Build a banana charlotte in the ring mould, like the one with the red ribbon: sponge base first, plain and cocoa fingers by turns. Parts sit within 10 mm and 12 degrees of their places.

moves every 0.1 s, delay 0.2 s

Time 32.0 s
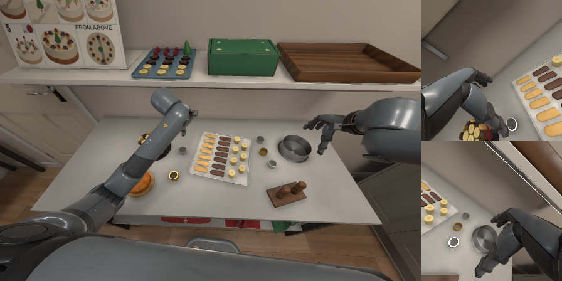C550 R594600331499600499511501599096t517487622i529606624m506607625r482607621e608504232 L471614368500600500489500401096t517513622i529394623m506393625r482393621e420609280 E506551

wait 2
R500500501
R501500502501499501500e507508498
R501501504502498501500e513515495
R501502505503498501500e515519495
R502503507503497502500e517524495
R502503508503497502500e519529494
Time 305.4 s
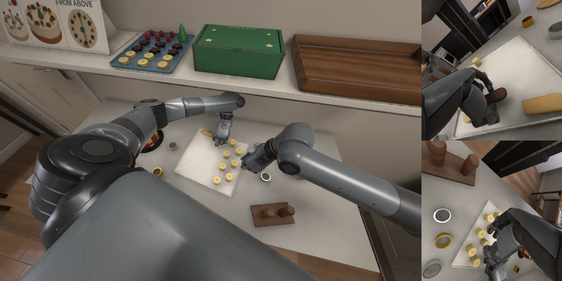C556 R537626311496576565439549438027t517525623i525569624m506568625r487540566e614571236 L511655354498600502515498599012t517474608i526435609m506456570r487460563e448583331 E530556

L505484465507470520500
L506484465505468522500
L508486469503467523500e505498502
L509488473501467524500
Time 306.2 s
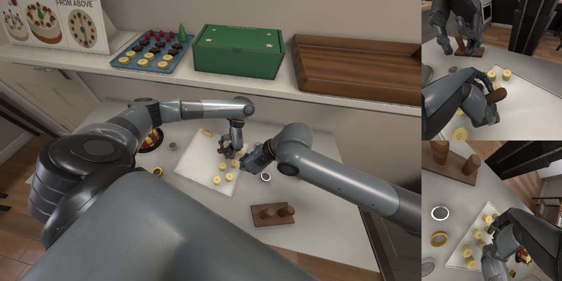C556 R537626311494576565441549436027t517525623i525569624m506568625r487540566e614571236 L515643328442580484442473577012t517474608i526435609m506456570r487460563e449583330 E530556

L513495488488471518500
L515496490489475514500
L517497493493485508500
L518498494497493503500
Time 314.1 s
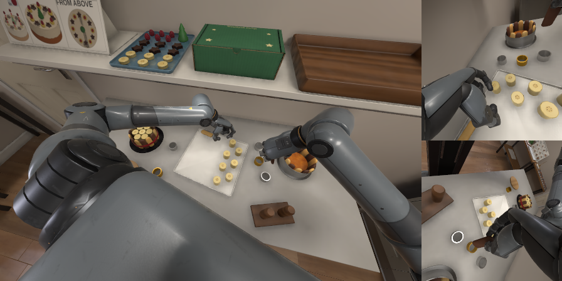C556 R561616311524594523403522512008t517533623i525559624m506557625r487540563e608590224 L510646353501599484420491440018t517478607i526430609m506456575r487460566e409576316 E530556

R541507523502533510500 L473512526525473510500
R542511525504534510500 L474512526523474512500
R543515528505534510500 L475512526521475513500
R543518530506533508500 L479511522517479512500
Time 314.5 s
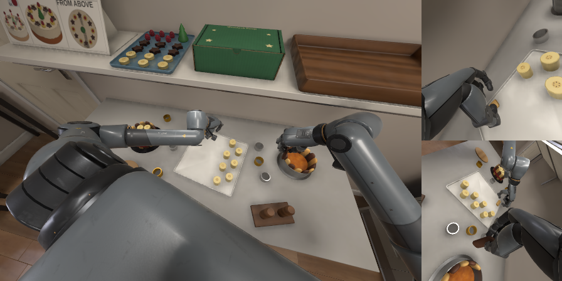C556 R576619320519597516416507554008t517533623i525559624m506557625r487540563e607593218 L499650364489599514445506416018t517478607i526430609m506456575r487460566e407587307 E530556

R543520532507531507500 L487508515510486509500
R537518529507526505500 L494504508505492506500
R524512519505517502500 L498502503
R512507510503509500500 L499501500501499501500
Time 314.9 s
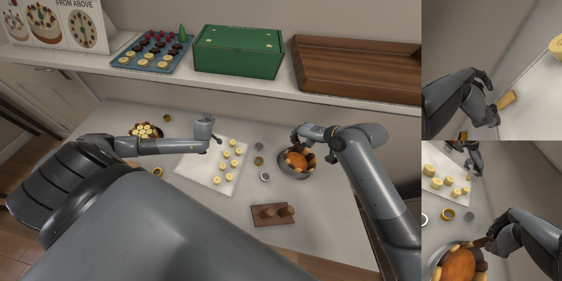C556 R594627333514598516449493586008t517533623i525559624m506557625r487540563e602599218 L492652371473593526464515408018t517478607i526430609m506456575r487460566e412595305 E530556

hold
hold
hold
R500501500501500500500
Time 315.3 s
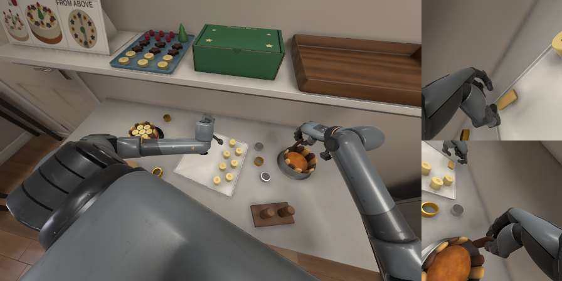C556 R598628335515597518456491589008t517533623i525559624m506557625r487540563e601600219 L492652372472592527464516408018t517478607i526430609m506456575r487460566e413595305 E530556

hold
hold
R500502500 L499504500
R500507500501499501500 L499509500500499500500
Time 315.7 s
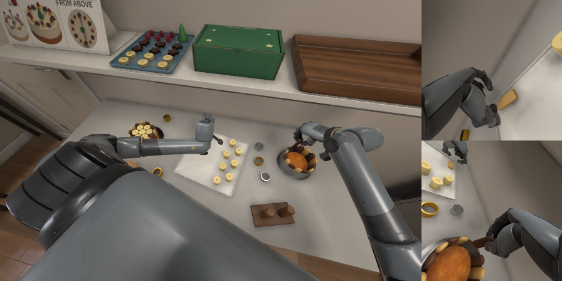C556 R598629335515597519456490589008t517533623i525559624m506557625r487540563e601600219 L492653372472592527464516408018t517478607i526430609m506456575r487460566e413595305 E530556

R500515500503498502500 L498517499500498500500
R500519501504498502500 L498522498500497500500
R499519502503498501500 L498518498
R497517504502499501500 L499510499500499500500
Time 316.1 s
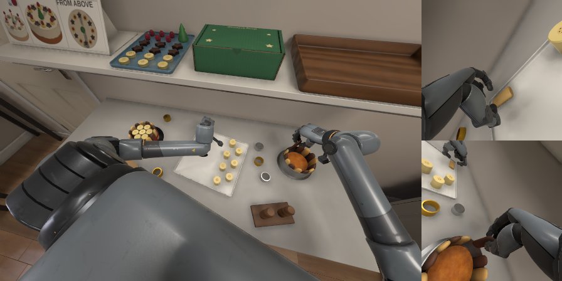C556 R598634336513597522455486588008t517533623i525559624m506557625r487540563e600602217 L491659371471592525467515407018t517478607i526430609m506456575r487460566e414598304 E530556

R497516503 L498505499499499501500
R498516501499500499500 L498502496497500501500e499498503
R498515501497500498500 L496501492497500501500e495496501
R497514501496500498500 L493500488498500501500
